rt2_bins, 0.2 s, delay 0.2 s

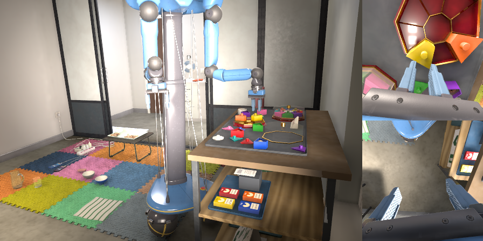R 383 -238 1005, 2 0 -100, 51 86 1, 94. L 362 415 904, 2 0 -100, -82 -57 -2, 28. Base. Camera 1707 -623 1268, -90 35 -25, 37 93 -5

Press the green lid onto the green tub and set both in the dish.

0 128 128 128 128 128 128 0 112 149 126 129 127 52 179 128 128 128
